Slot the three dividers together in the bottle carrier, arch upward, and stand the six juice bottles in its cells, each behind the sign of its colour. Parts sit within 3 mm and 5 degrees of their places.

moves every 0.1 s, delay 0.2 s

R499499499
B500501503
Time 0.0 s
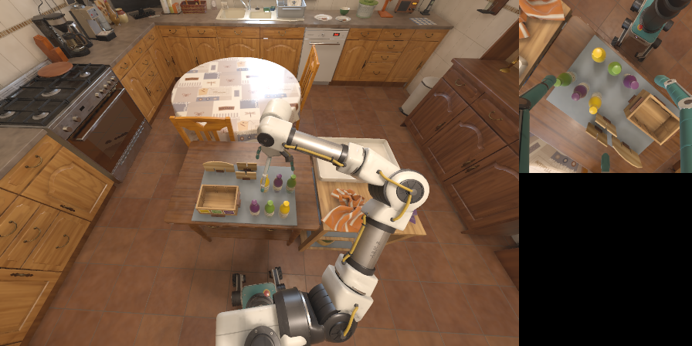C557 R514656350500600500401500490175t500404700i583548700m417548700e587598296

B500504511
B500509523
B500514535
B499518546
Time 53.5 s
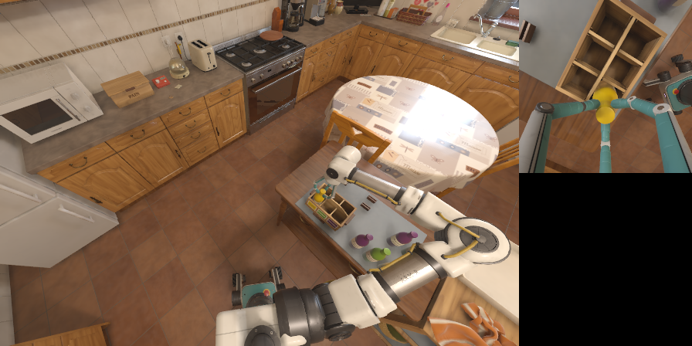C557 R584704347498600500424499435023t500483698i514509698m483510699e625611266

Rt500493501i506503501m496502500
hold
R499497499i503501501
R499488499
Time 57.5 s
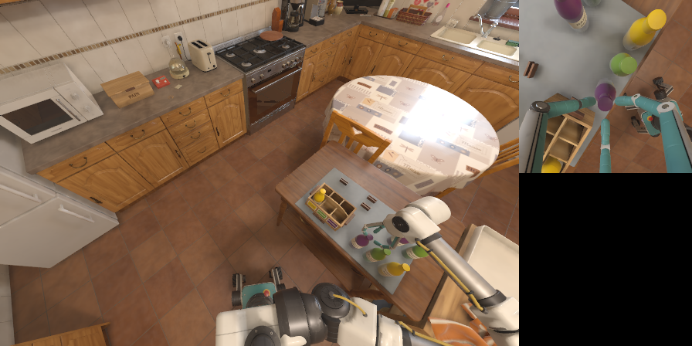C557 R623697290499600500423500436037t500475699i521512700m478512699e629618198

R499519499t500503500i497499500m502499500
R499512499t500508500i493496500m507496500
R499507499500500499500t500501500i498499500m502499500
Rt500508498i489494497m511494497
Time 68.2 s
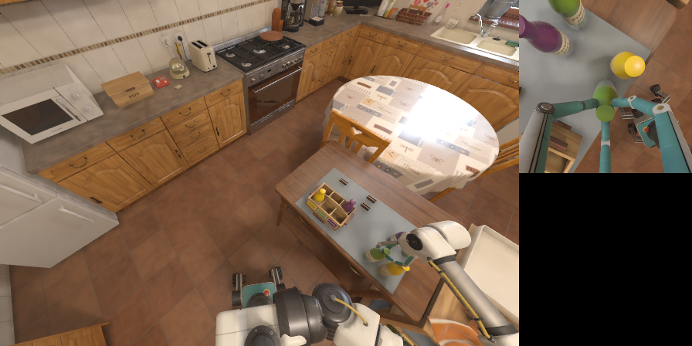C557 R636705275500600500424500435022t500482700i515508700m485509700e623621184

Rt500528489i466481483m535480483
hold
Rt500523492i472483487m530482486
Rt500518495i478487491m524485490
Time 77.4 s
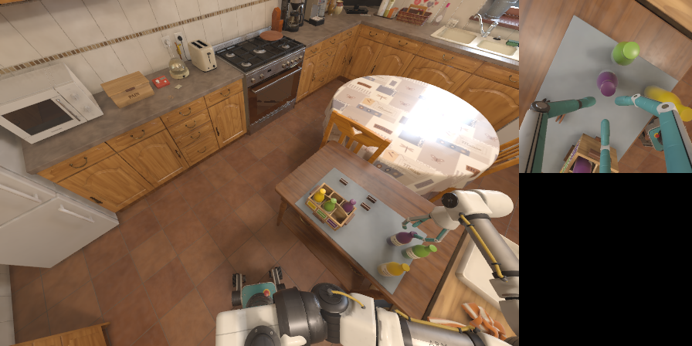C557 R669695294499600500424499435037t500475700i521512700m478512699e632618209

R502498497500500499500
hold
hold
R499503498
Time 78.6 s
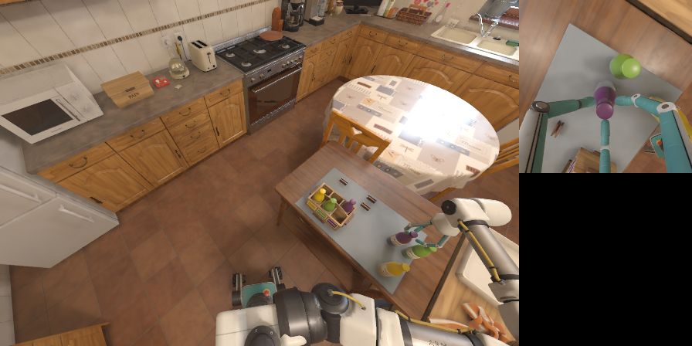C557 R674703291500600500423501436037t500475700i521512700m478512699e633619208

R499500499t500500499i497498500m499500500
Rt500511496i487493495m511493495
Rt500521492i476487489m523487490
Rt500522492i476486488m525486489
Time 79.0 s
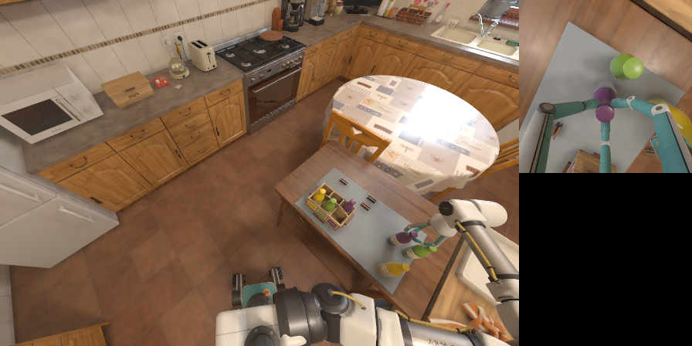C557 R674705291500600500423500436022t500482700i514508700m484509700e633620208

hold
hold
R499494499i477486490m524485490
R498487499t500519494
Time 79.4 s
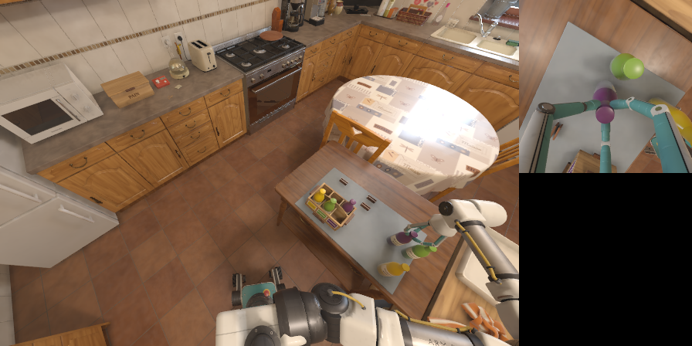C557 R674705291500600500423500436019t500485698i512508699m485509699e633620208

R493476501
R485466503t500522492i474483487m528483487
R469462510t500525491i470481485m531481485
R455464515t500527489i467480482m534479482
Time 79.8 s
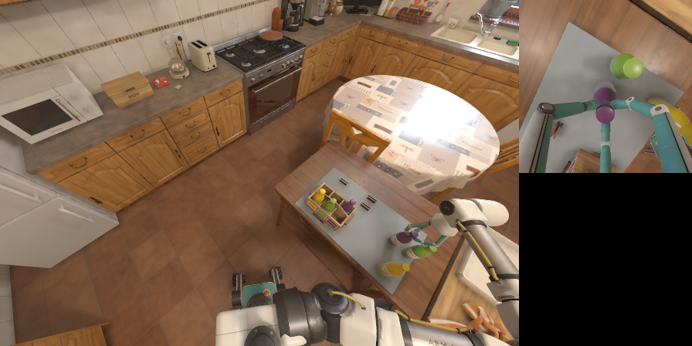C557 R673703291500600500424500436019t500485698i512508699m485509699e632619208

R444467520
R439469522500500501500e499493512
R437471523e500494515
R437472523e502495518
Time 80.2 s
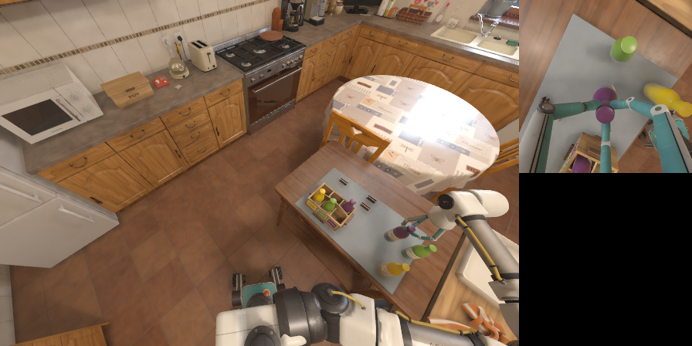C557 R663693296501600500424501436018t500485698i512508699m485509699e631617208

R436472523e503497521
R436472523500500501500e504498524
R436472523e503498527
R437472523500500502500e503498530
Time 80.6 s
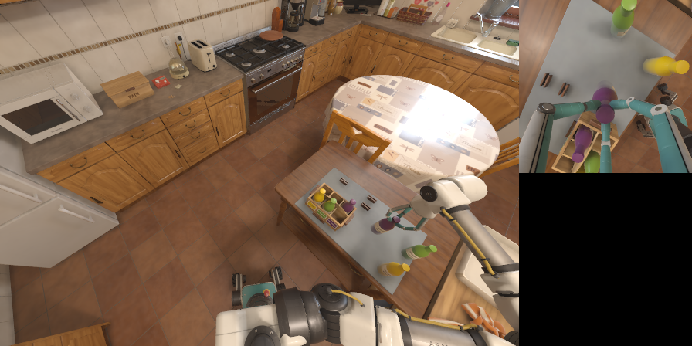C557 R647686303500600500423500436018t500485698i512508699m485509699e631614212

R437472523m534478482e501496533
R437473522500500502500e499494535
R440480521e498492534
R445488519e496492532
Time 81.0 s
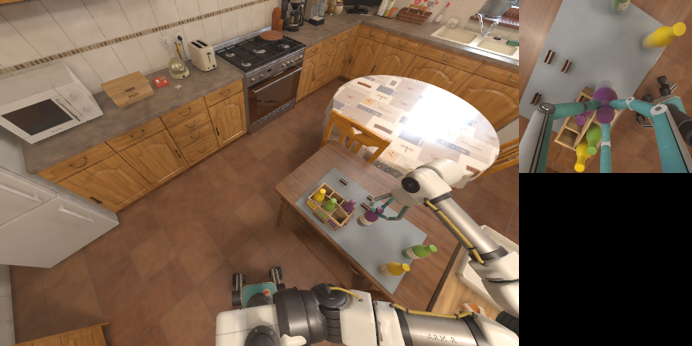C557 R628678311500600500423499436018t500485698i512508699m485509699e632612220

R456496515e497494525
R467500511e497496519
R480500506500500501500e499499512
Re501501506
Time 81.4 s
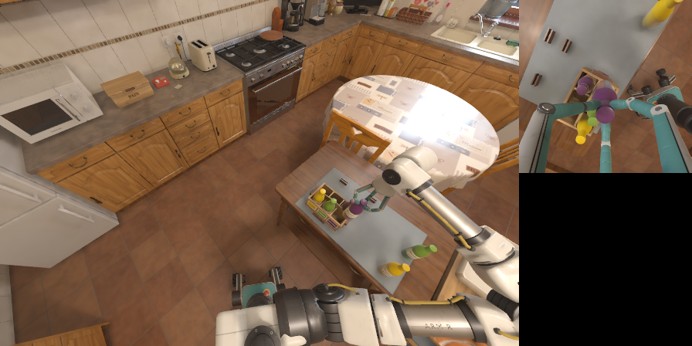C557 R609673318499600499423498436018t500485698i512508699m485509699e631609230

hold
hold
hold
hold
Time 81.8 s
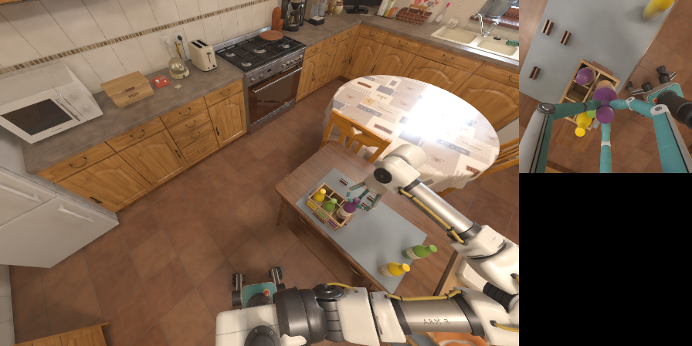C557 R604674320498600499423498436018t500485698i512508699m485509699e631608233

R500503499t500526490i467479482m534477482
R500511499501500500500
R501525499
R500537500e509518501
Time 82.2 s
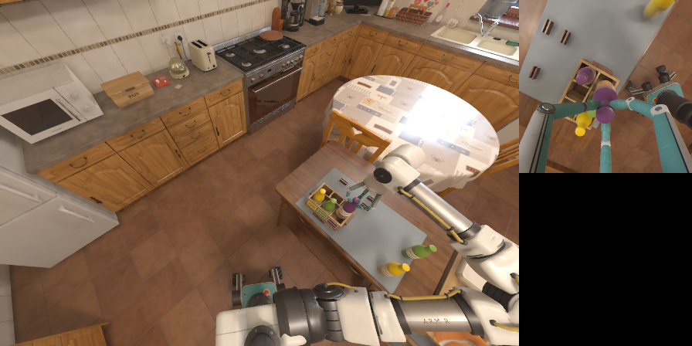C557 R604674320498600499423498436018t500485698i512508699m485509699e631608233

R499550499e510521502
R499557499e510521503
R498554499e509519504
R498546498e507516504
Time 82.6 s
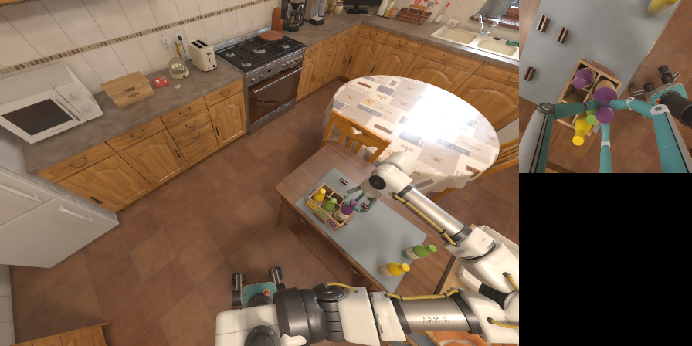C557 R605684321498600499423498436018t500485698i512508699m485509699e633613233

R498531499e505511503
R498519499e503507502
R499509499
R499504499
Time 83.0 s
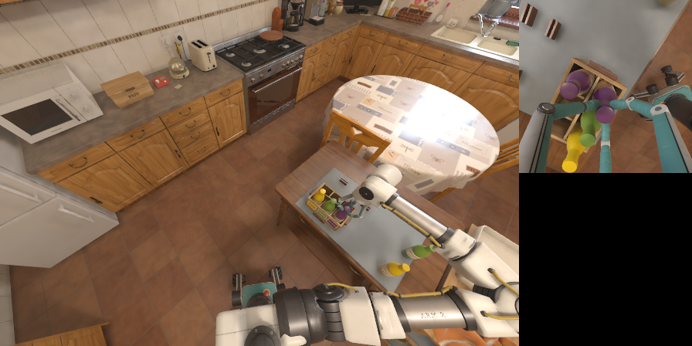C557 R605700320498600499423498436018t500485698i512508699m485509699e635617234

hold
R499500498t499524491i470481484m531478484
R499500498t499521493i474483487m527480487
R499500498t499519494i476484488m525482488
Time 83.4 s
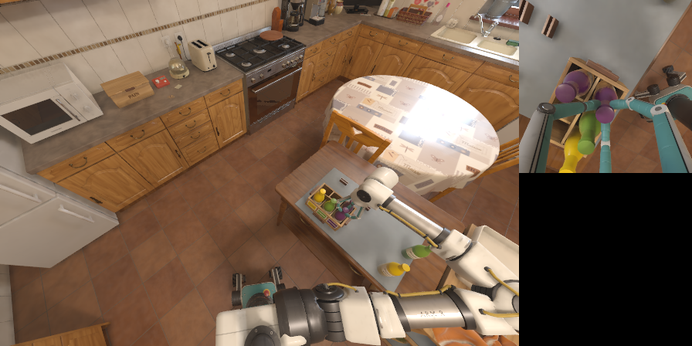C557 R605703321498600500423498436018t500485698i512508699m485509699e636618234

R499501499t499517495i478485490m523483490
R499503499t499513496i484489493m517488493
Rt500505499i495496498m506496498
Rt500500499i500501500m500501500
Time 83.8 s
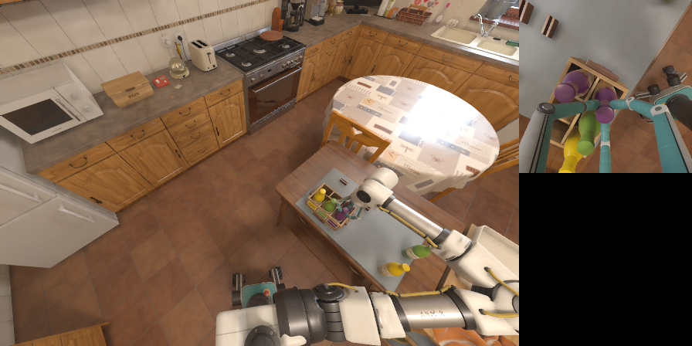C557 R605703321498600500423498436019t500484699i512507699m484508699e636618234

Rt500499500i501501500m499500500
Rt500498500i502500500m499500500
Rt500497500i502500500m499500500
Rt500494500i507503500m496502500
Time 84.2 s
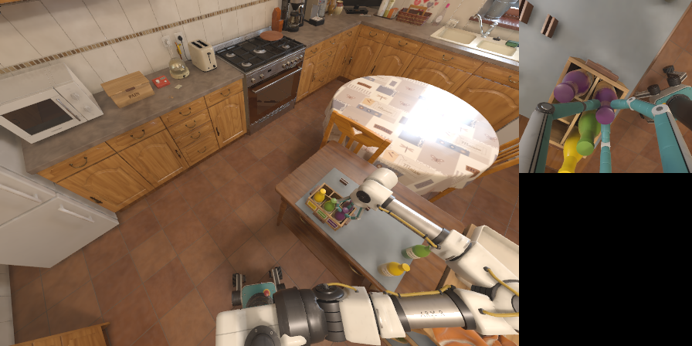C557 R605704321498600500423498436022t500483698i513509699m482510699e636618235

R499498499t500494500i507504500m494503500
Rt500495501m495503500
R499496499m499501500
R499488499
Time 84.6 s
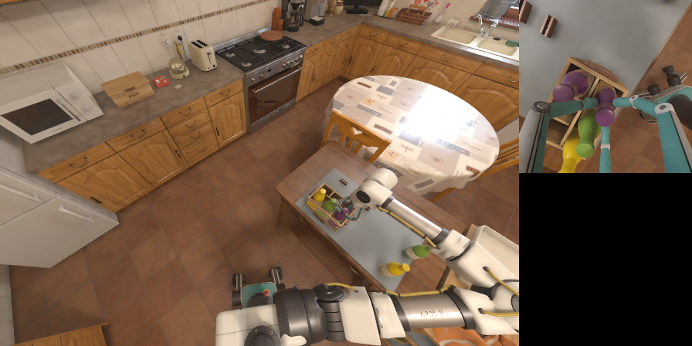C557 R605704321498600500423498436031t500479699i518511699m480512699e636619234

R499477499m502499500
R501462498
R505452496
R521458488i501500500e495489479
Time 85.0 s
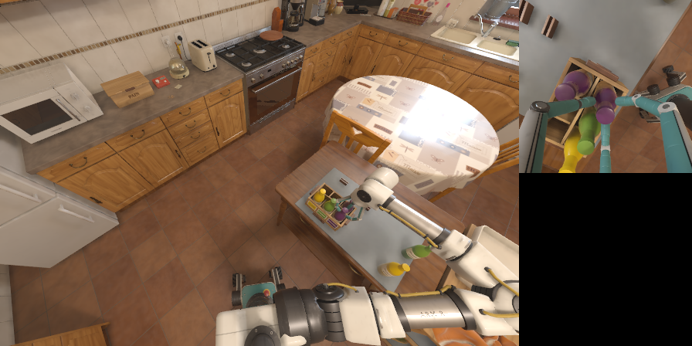C557 R605702321498600500423498436038t500475699i521513699m477513699e636618234

R539471478e495490467
R554487470e495492458
R562496466e495494456
R565502465500500499500
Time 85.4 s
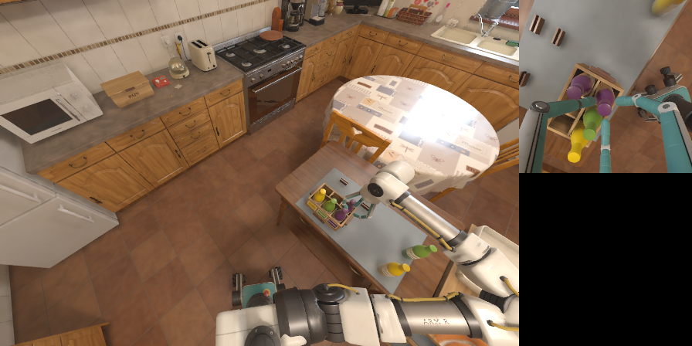C557 R610690318498600500423498436038t500475700i522513699m478513699e634614228

R566504465
R566505464
R566505464
R566505464
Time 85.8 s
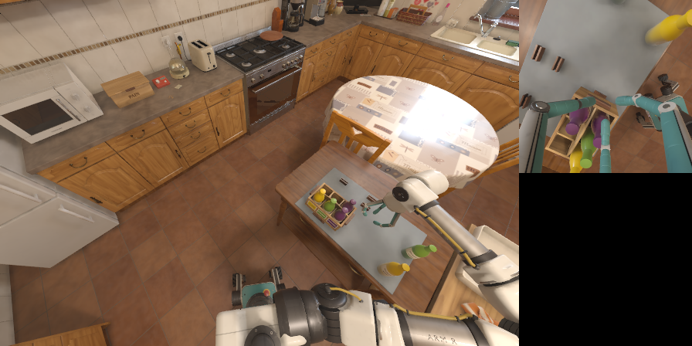C557 R629690308498600500423498436038t500475700i522513699m478513699e632613216

R566505465
R566505465500500498500e497503485
R566504464e498504488
R566504464e500505492
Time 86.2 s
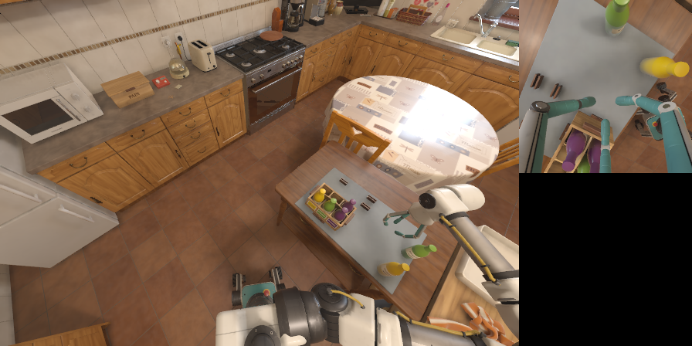C557 R649692297498600500424498436038t500475700i522513699m478513699e630613207

R565504464
R561504467
R555504470
R543503476
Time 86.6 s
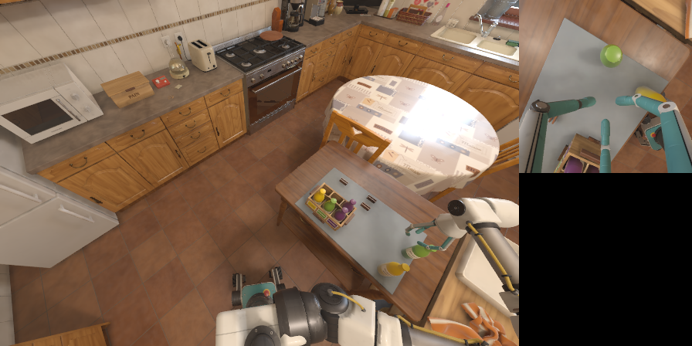C557 R669694286499600500423499436038t500475700i522513699m478513699e629614203

R531501482
R518500489
hold
hold
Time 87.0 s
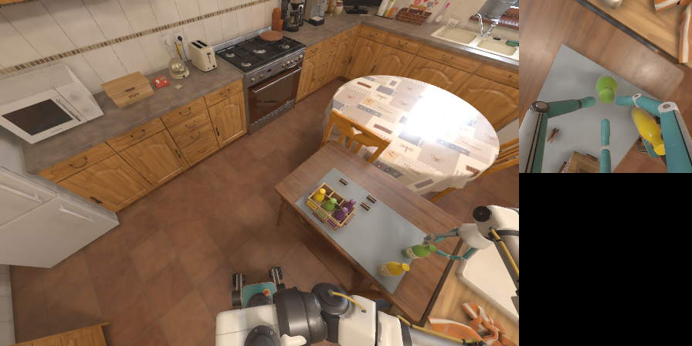C557 R684695278499600500424499436038t500475700i522513699m478513699e630617202

R500499499500500499500
hold
hold
R498503499
R497509498
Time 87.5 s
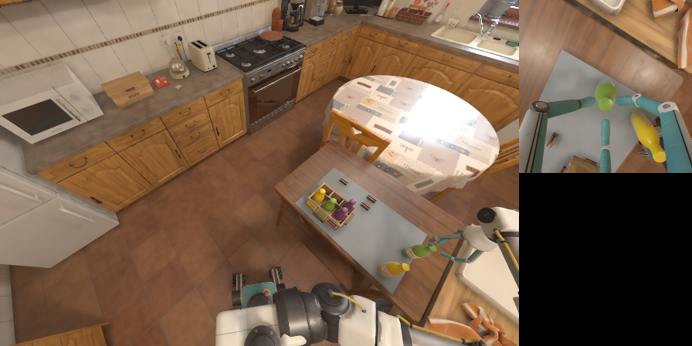C557 R687695277500600500424500436038t500475700i522513699m478513699e630617202

R498518498500500499500
R498524498
R498523499
R498519499t500503500i498499500m502499500
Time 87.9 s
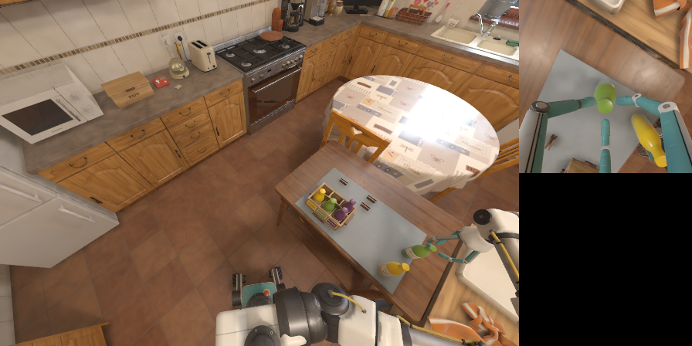C557 R687699277500600500423500436038t500475700i522513699m478513699e630618202

R499512499t500508500i493496500m506496500
R499507499t500511500i490494500m510495500
Rt500503499i497498499m503498499
Rt500511496i487493495m513492495
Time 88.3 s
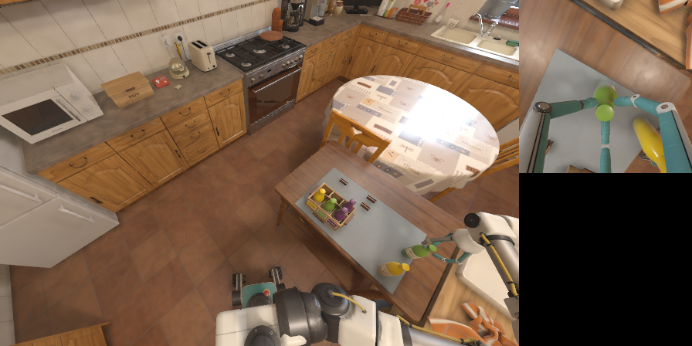C557 R686705277501600500424500436028t500481700i518510699m482510699e631619202

Rt500521492i476487489m525485489
Rt500523491i473485488m528483487
Rt500518494i480488492m522486491
Rm522486491
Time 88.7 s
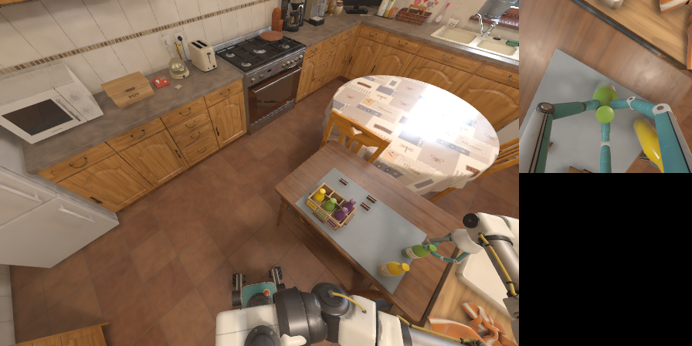C557 R686705277501600500424500436019t500484698i513508698m485509698e631619202

R499498499t500517494
R499493499i480488491
R498486500
R494475503
R487464508t500519493i476486489m526483488
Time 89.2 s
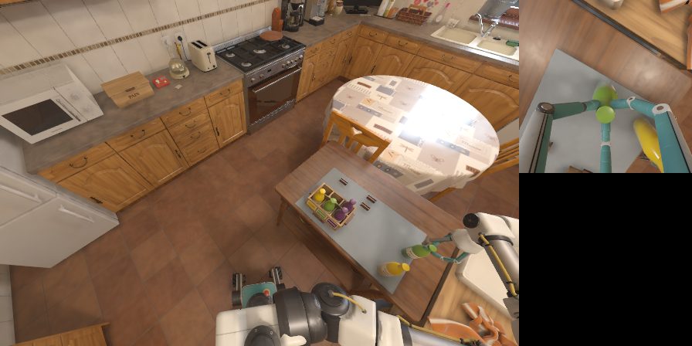C557 R686705277501600500424500436019t500485698i513508698m485509698e631619202

R474458518t500522492i473484487m529481486e498490509
R462458528t500525490i470482485m532479484e499489513
R452460536500499501500e500490518
R448462540e502492521
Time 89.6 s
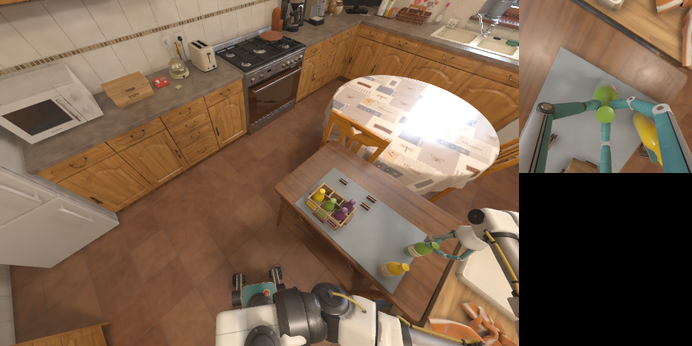C557 R683697279501600500423500436019t500485698i513508698m486509698e629617202

R446464541
R446464541500500501500
R446464541
R446464540
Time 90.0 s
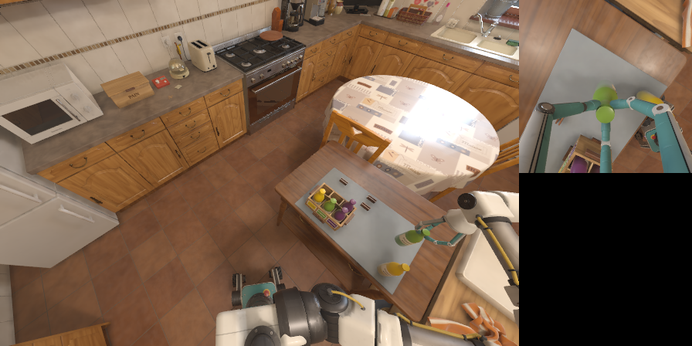C557 R669686291500600500424500435018t500485698i513507698m486509698e629613206

R446464541500500501500e503495534
R446464541e502493537
R446464541e499491540
R445465540e496488541
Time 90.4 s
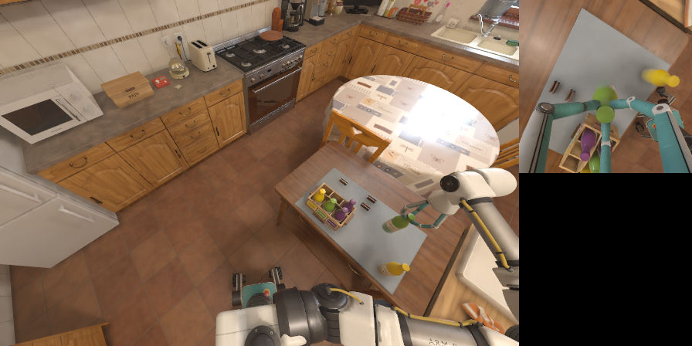C557 R656677302500600499424500435018t500485698i513507698m486509698e630611215

R446465540500500502500e492484543
R445465540e487479543
R444466541e482475544
R444469543e477473545
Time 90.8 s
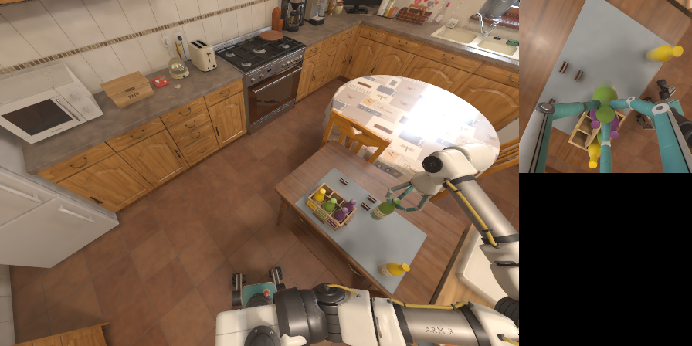C557 R638666317500600499424499435018t500485698i513507698m486509698e629606227

R442473544t500524491m531478484e473472546
R443479543e471475545
R450501537e479486538
R460524529e490498530
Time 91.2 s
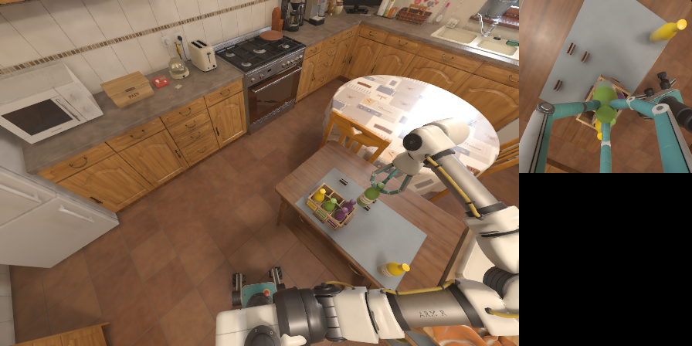C557 R624658329499600498424498435018t500485698i513507698m486509698e622597240

R472543520e500508522
R482549513e506512516
R488542507e507512511
R492532504501500501500e507511508
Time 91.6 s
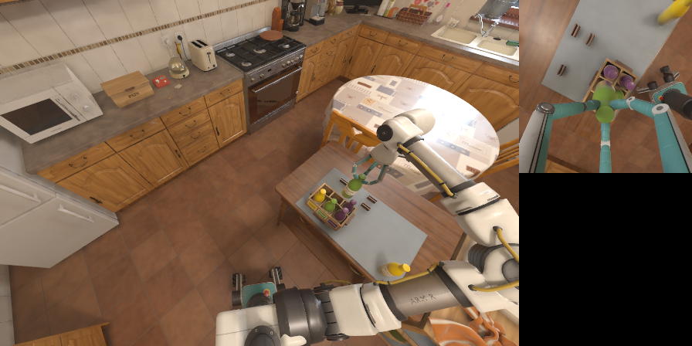C557 R610661341499600498424498435018t500485698i512507698m485509698e618593250

R495519501
hold
hold
hold
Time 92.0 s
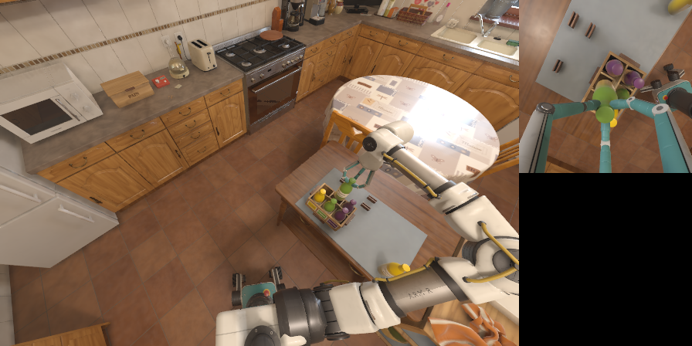C557 R607672344498600499424498435018t500485698i512507698m485509698e619596253

hold
R500502498
R501510498501500500500
R501524498
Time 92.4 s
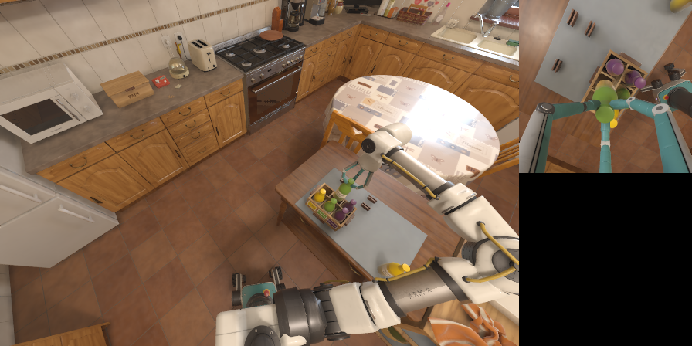C557 R606674344498600499424498435018t500485698i512507698m485509698e619596253

R500537498e510515504
R500550499e511518507
R499557499e511519509
R499554498e511519510
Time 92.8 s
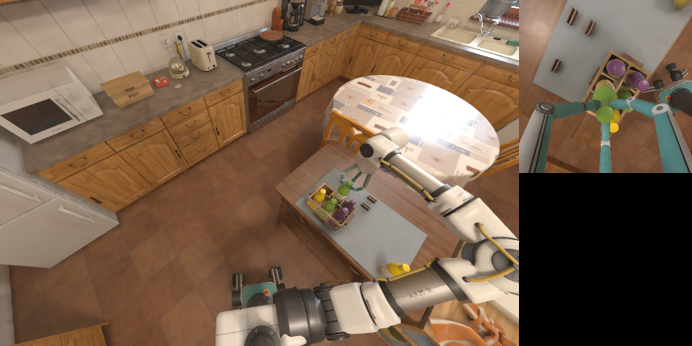C557 R607678344498600500424498435018t500485698i512507698m485509698e621599253

R499545498e509517509
R499531498
R498519498
R498509498i470481484m532478483
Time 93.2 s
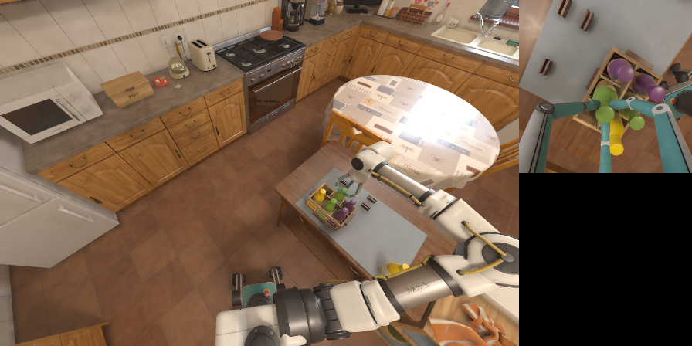C557 R607697344498600499424498435018t500485698i512507698m485509698e624604255

R499503499
R499501499
R499500499t500522492i472483486m529479485
R499500499t500519493i476485488m526481487
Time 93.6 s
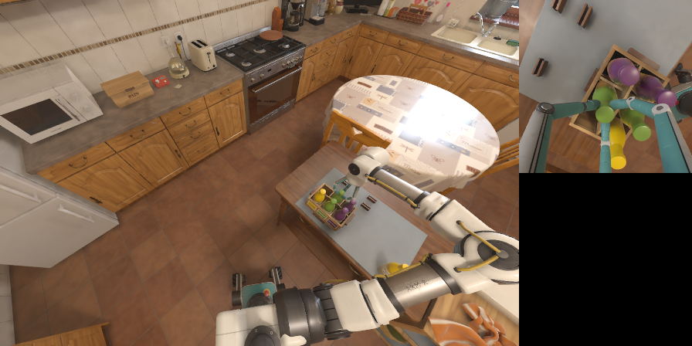C557 R607703344497600500424498435018t500485698i512507698m485508698e625605256

R499500498t500517495i478486490m523483489
R499501498t500515495i480487491m521484490
R499503498t500511497i485491494m516488493
Rt500504499i495497498m506496498
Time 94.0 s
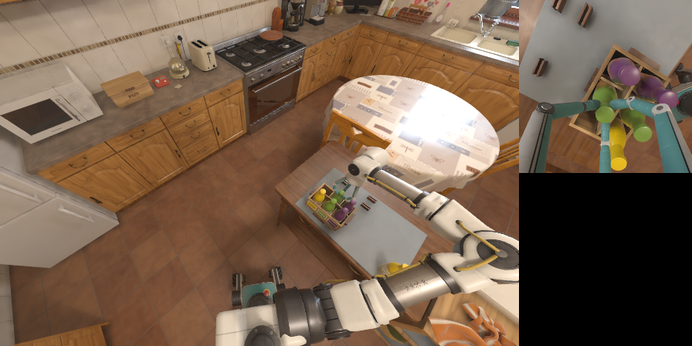C557 R607703344498600500424498435018t500484698i512507698m485508698e625606256

Rt500500499i501500500m500501500
R500502499t500499500i501500500m499501500
Rt500498500i501500500m499500500
Rt500497500i501501500m498500500
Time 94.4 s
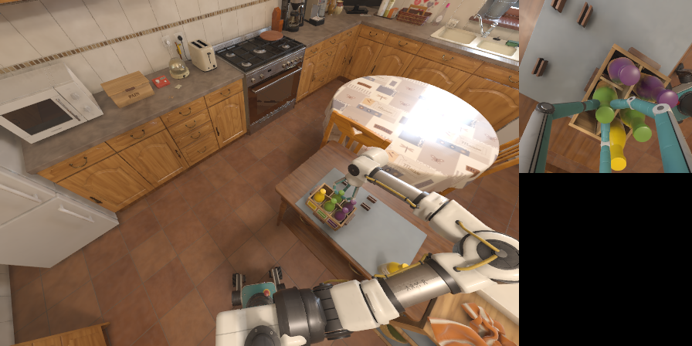C557 R607704344498600500424498435021t500483698i514508698m484509698e626606257

Rt500495500i505503500m496502500
Rt500495501i507504501m495502501
Rt500496501m496502500
R498497499t500497501m499501500
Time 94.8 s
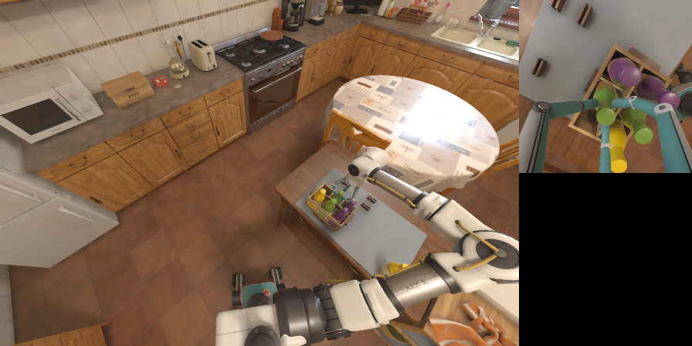C557 R607704344498600500424498435026t500481698i515509698m482510699e626606257

R498488498
R499477498
R500461496e497490491
R503452491e497488485
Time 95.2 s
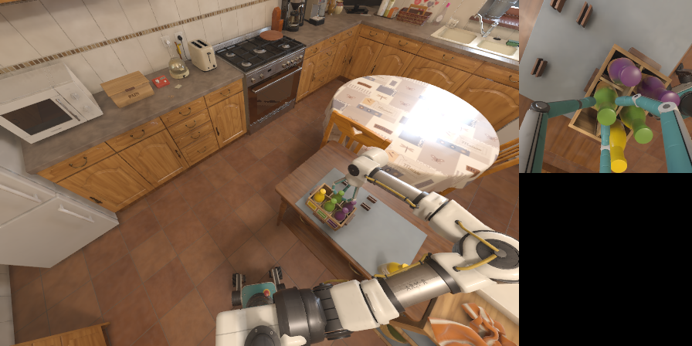C557 R607704344497600500424498435037t500475699i522513699m478513699e625606256

R512458474i500500501m500500501e505494470
R521473457500500499500e514504454
R529489442e518510441
R532498435e515510435
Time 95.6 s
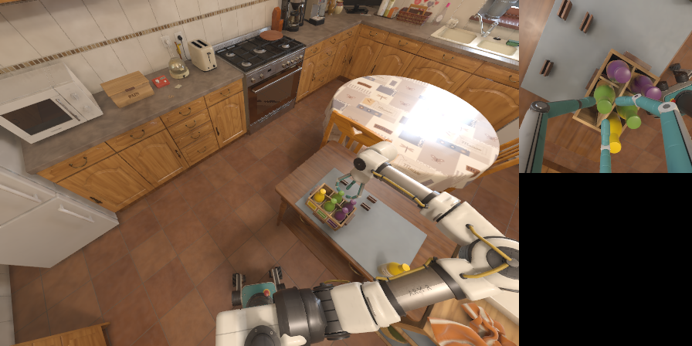C557 R608692342498600500424498435038t500475699i522513699m478513699e625603252

R533502432e508505433
R533504432e500499433
R533505431e494496434
R533505431499500499500e489495436
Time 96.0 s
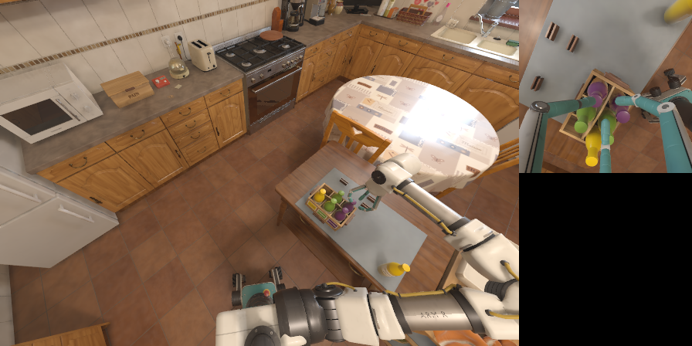C557 R617690324498600501424499435038t500475699i522513700m478513700e628604232

R534505431e485496437
R534505431e488506437
R534505431500500499500e491517436
R534505431e496533435
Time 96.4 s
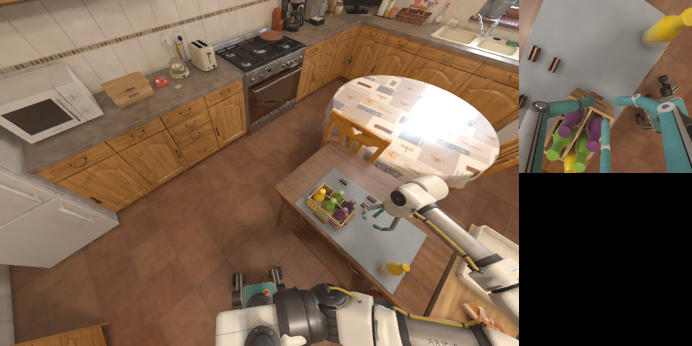C557 R627691303499600501424499435037t500475699i522513700m478513700e625603212

R534505431e498547436
R533505433499500499500e499557439
R531505437e499560446
R528505444e495549455
